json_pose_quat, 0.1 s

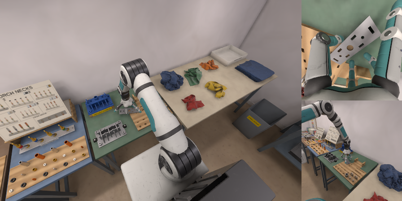R 636 30 842, 0 0 -100, 86 -51 0, 74, tips 0 -45 147, 111 -36 131, 26 36 147, -26 36 147, -110 -36 132. Base. Camera 10 151 1733, 54 -30 -79, -48 -88 0
{"arm": {"position": [0.636, 0.030, 0.842], "rotation": [0.001, 0.868, 0.497, 0.001], "gripper": 0.074, "thumb": [0.000, -0.045, 0.147], "index": [0.111, -0.036, 0.131], "middle": [0.026, 0.036, 0.147], "ring": [-0.026, 0.036, 0.147], "little": [-0.110, -0.036, 0.132]}, "base": [0.000, 0.000, 0.000]}

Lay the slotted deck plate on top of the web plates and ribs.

{"arm": {"position": [0.637, 0.031, 0.840], "rotation": [0.001, 0.854, 0.521, 0.000], "index": [0.113, -0.037, 0.129], "middle": [0.027, 0.036, 0.146], "little": [-0.113, -0.037, 0.129]}}
